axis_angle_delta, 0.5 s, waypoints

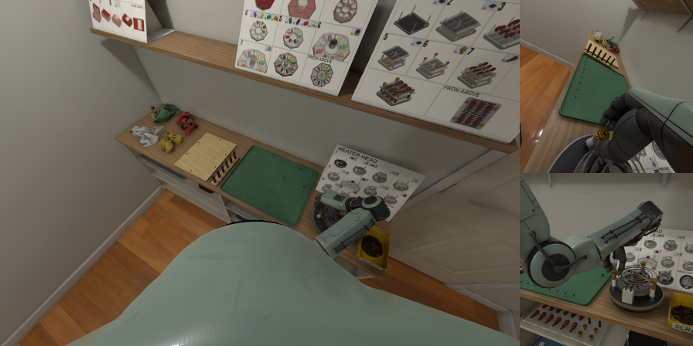R 389 -344 1010, 0 1 -100, 83 55 0, 29, tips 19 32 148, 30 80 150, 8 81 150, -13 49 80. Base. Camera 101 -7 1807, 56 -5 -83, -10 -100 0

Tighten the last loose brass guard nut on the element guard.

position: -0.1 -0.1 0.1; gripper: 1.8; thumb: 0.0 0.2 0.0; index: 0.0 -1.1 0.0; middle: 0.0 -1.0 0.0; ring: 0.0 0.0 0.0
base: 0.0 0.0 0.0
